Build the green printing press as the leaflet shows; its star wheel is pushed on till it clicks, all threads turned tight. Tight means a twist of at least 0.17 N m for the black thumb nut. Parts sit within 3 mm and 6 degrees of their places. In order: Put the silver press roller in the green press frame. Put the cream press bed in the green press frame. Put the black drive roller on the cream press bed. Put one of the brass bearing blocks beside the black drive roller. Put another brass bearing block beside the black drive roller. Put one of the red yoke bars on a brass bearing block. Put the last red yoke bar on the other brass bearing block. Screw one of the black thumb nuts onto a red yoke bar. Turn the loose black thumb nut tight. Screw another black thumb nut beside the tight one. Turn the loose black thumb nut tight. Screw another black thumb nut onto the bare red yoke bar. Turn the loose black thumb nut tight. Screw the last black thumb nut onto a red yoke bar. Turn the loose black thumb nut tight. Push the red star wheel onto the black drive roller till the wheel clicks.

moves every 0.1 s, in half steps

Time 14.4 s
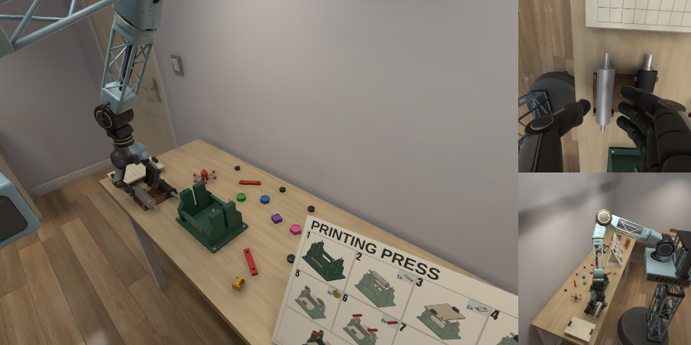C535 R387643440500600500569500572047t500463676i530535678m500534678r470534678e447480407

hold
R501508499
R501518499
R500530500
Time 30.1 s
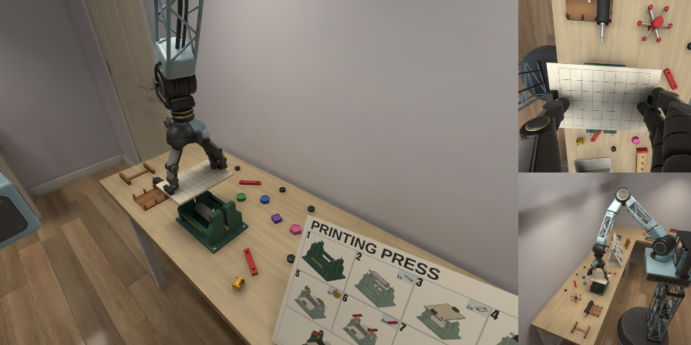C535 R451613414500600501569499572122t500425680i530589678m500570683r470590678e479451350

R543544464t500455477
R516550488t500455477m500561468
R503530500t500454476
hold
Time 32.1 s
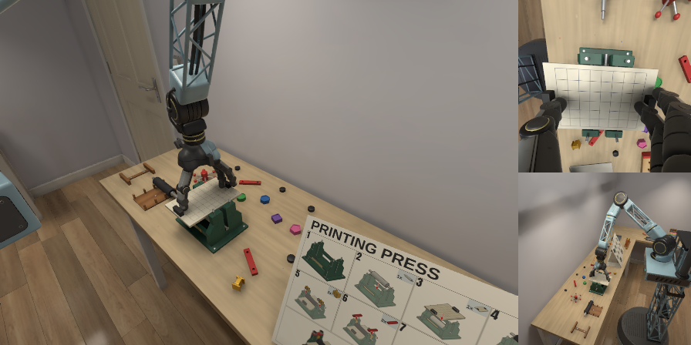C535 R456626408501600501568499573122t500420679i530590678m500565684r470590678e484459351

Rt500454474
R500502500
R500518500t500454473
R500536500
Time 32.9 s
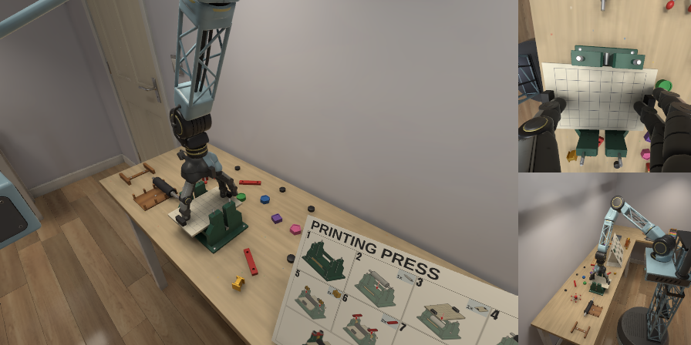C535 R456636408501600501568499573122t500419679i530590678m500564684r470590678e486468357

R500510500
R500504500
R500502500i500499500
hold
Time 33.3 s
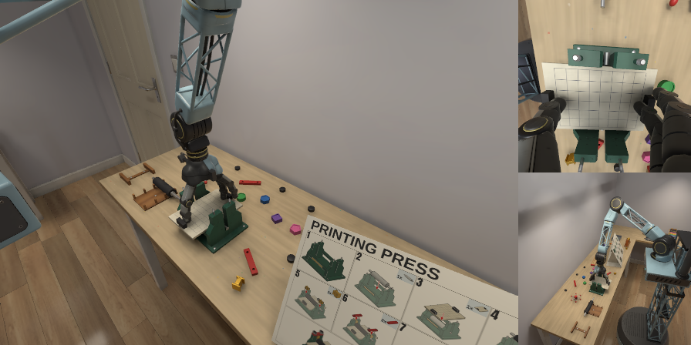C535 R456638408501600501568499573122t500419679i530590678m500564684r470590678e487469357

Ri500499500
Rt500455474i500499500
Rt500475489i500498500m500543484r500497501
Rt500493496i500495500m500522492r500494501
Rt500500497i500492500m500513493r500491500
Rt500504497i500490500m500508495r500489500
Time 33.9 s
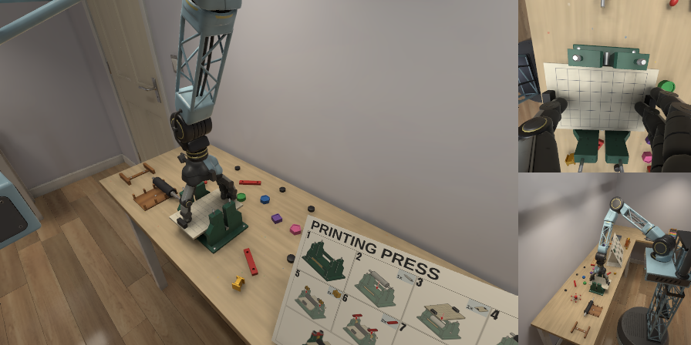C535 R456638408501600501568498573121t500422678i530585678m500566681r470584679e487469357

Rt500504498i500490500m500502497r500489500
Rt500506499i500490500r500490500
Rt500507499i500489500m500498499r500490500
Rt500507500i500489500m500496500r500490500
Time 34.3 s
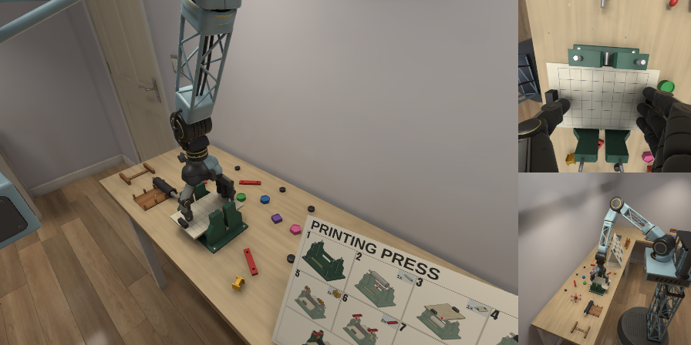C535 R456638408501600501568499573116t500428676i530572678m500568678r470571678e487469357

Rt500506500i500496500m500496500r500496500
Rt500499500i500496500r500496500
Rt500500499i500497500m500498500
Rt500501500
Rt500499500i500500499r500500499
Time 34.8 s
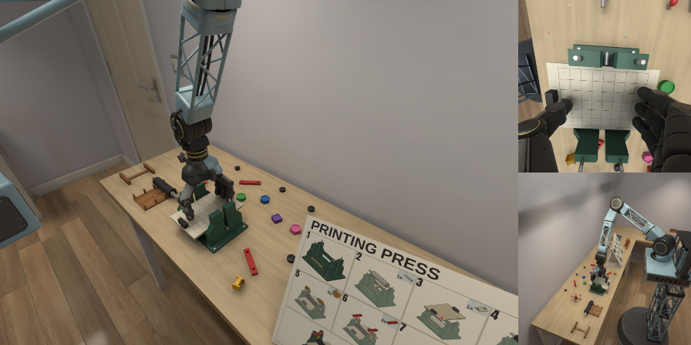C535 R456638408501600501568499573109t500432676i530564678m500564678r470564678e487469357

Rt500512501i500494500m500493500r500494500
Rt500501500i500499500m500499500r500499500
Rt500506500i500497500m500498500r500497500
Rt500498499i500502500m500503500r500502500
Ri500502500r500502500
hold
Rt500498500i500502500r500502500
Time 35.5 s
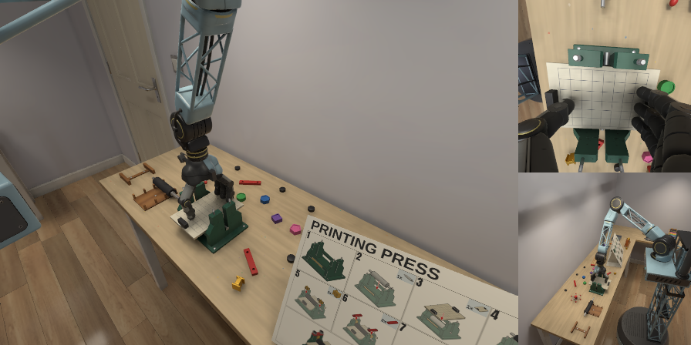C535 R456638408501600501568499573105t500435676i530563678m500563678r470563678e487469357

R503498503t500497500i500503500m500503500r500503500
R504498504
R506500506
R506500506
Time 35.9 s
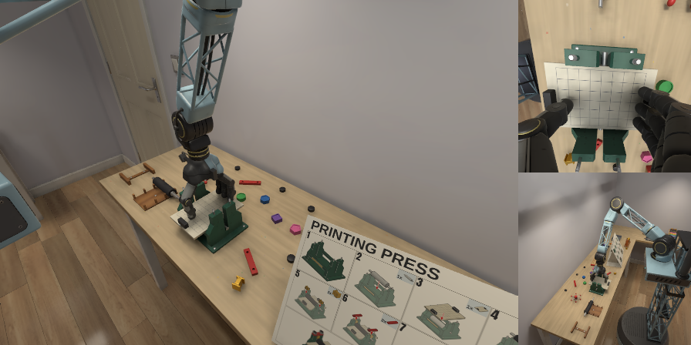C535 R457638409501600501568499573109t500433676i530565678m500565678r470565678e487469357

R504500504
hold
hold
hold
R497500497
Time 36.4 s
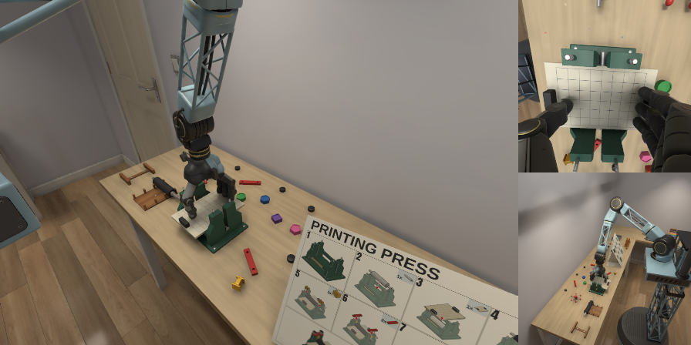C535 R457638409501600501568498573109t500433676i530565678m500565678r470565678e487469357

R496500496
hold
hold
hold
R500470500
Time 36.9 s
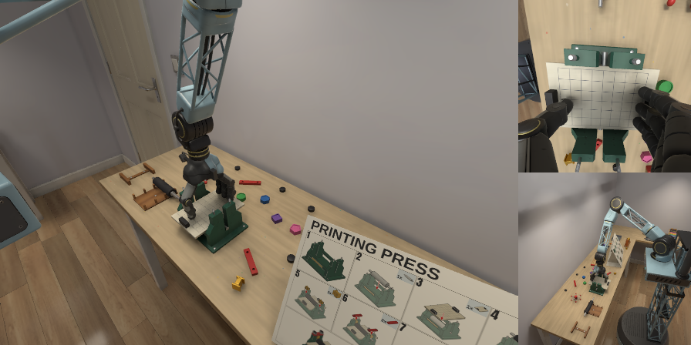C535 R456638409501600501568499573109t500433676i530565678m500565678r470565678e487469357

R497438500
R489414508
R474414519t500504500i500498500m500499500r500499500
R450436543t500507500i500495500m500496500r500495500
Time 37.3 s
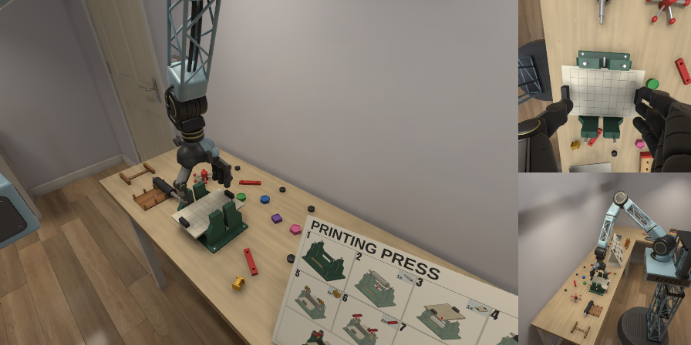C535 R454622411501600502569498573109t500433676i530565678m500565678r470565678e481456353

R427464559499500501500t500510500i500492500m500492500r500492500
R415486568t500510500i500490500m500490500r500489500
R414496569i500489500m500489500r500489500
R414504569t500505500i500488500m500489500r500488500
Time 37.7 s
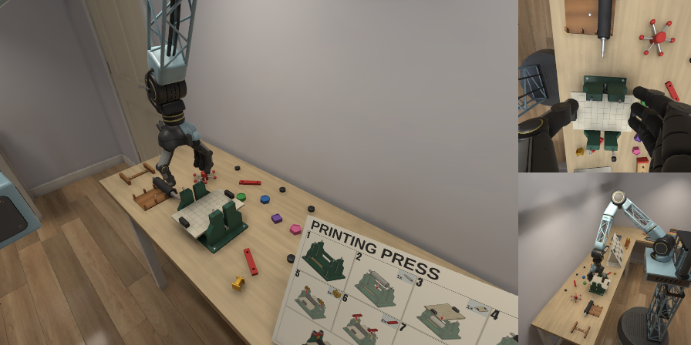C535 R437617424501600501569499573089t500443676i530555678m500555678r470555678e474455365

R415512568t500504500i500488500m500488500r500488500
R417520569500502500500t500506500i500488500m500488500r500488500
R417526566t500507500i500488500m500488500r500489500
R421534565t500510500i500495500m500490500r500495500
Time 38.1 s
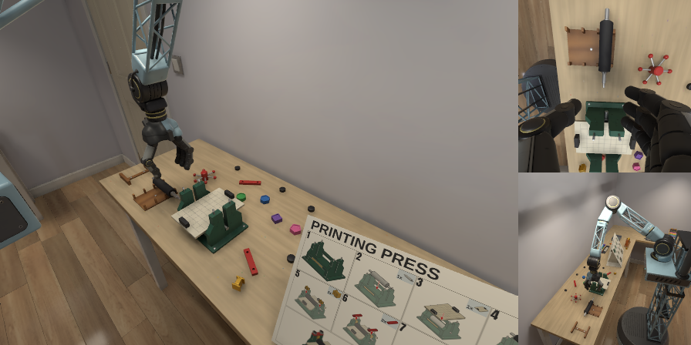C535 R421620437501600500569499572072t500447676i530542678m500543678r470542678e466463382

R424544562t500511500i500495500m500495500r500495500
R430558557t500512500i500496500m500496500r500496500
R440570547500500500500t500503499m500497499
R458572532t500511497i500491498m500492498r500491498
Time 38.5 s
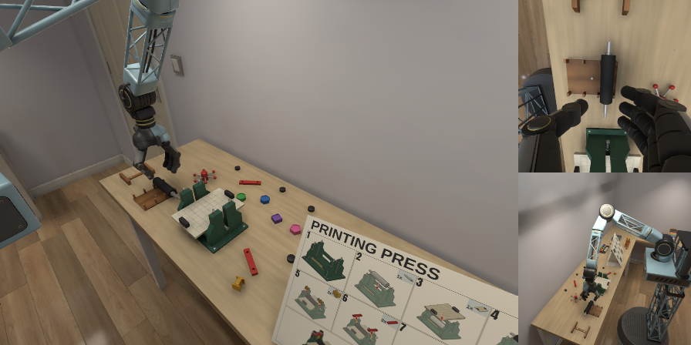C535 R404633451500600500569500572052t500460676i530535678m500535678r470536678e458476398

R478566518501500501500t500502500i500499500m500499500r500499500
R493540507t500503500i500499500m500499500r500499500
Rt500500501i500503501m500503501r500503501
hold
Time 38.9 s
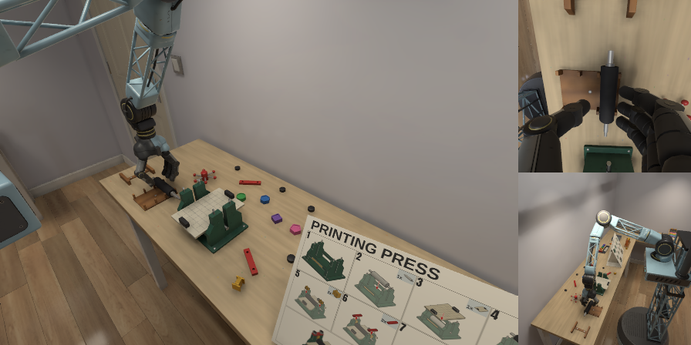C535 R401643453500600500570500572046t500463675i530533678m500533678r470533678e456484403

hold
R503508509i500501500
R504518516
R503532511
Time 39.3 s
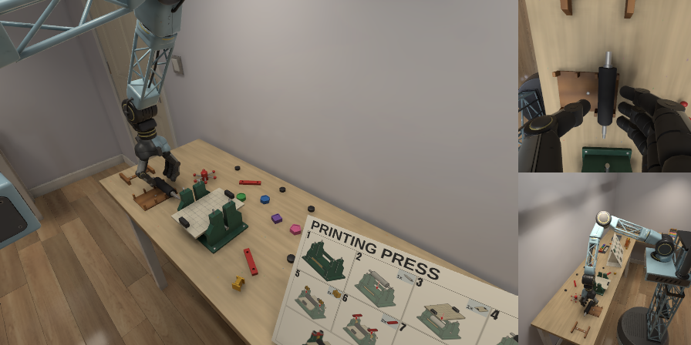C535 R402644455500600500569500572047t500463675i530534678m500534678r470534678e455486404

R501538504
R500536500
R500526500t500501500i500498500m500498500r500498500
R500516497t500504500i500495500m500495500r500494500
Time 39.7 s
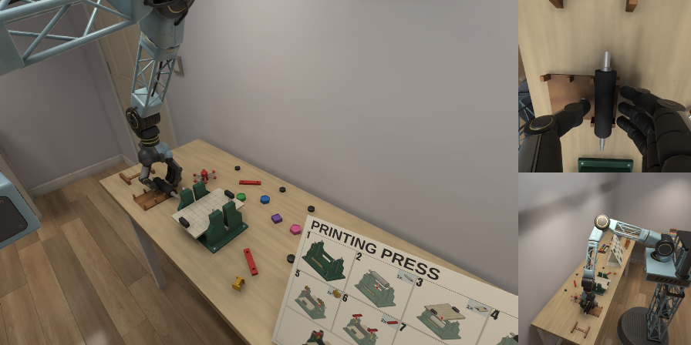C535 R402651456500600500569500572047t500463675i530534678m500534678r470534678e455492406

R501508499t500508500i500491500m500491500
R500504500t500510500i500495500m500495500r500495500
Rt500504500i500495500m500495500r500495500
Rt500504500i500496500m500496500r500495500
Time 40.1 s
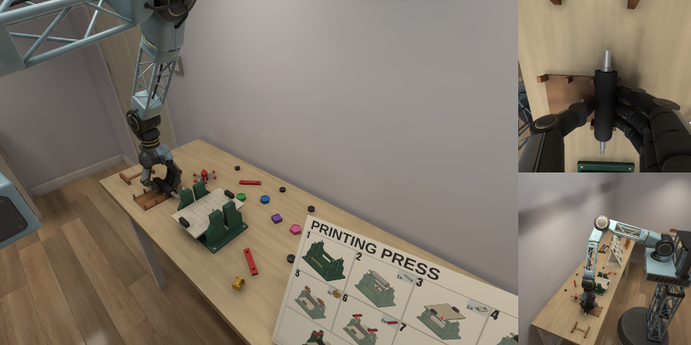C535 R402653455500600500570500572033t500471676i530528678m500527678r470528678e455493407

Rt500505499i500496499m500496499r500497499
Rt500513496i500493498m500493498r500494498
Rt500519493i500490497m500490497r500492497
R500494500
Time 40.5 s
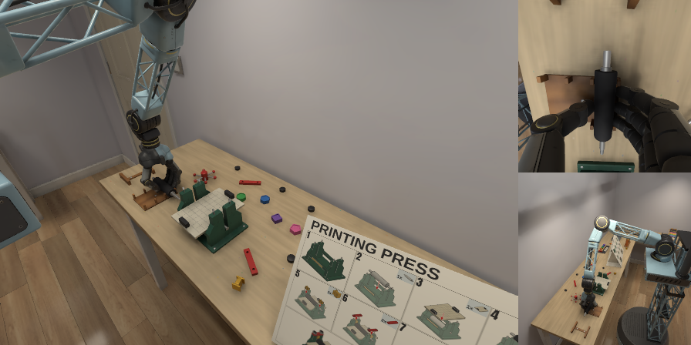C535 R402653455500600500570500572030t500472675i530526678m500526678r470526678e455493407

R500470500t500519494i500489497m500489497r500490497
R501440499t500518494
R507412493
R517398486
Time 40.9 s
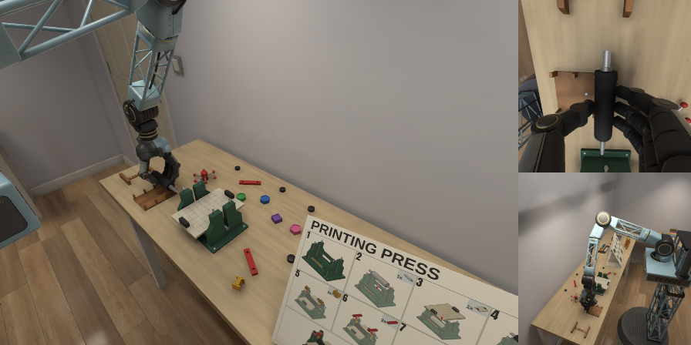C535 R402642455500600500570500572030t500472675i530525678m500526678r470526678e456484403

R530400474
R542408463
R555420453
R562432446
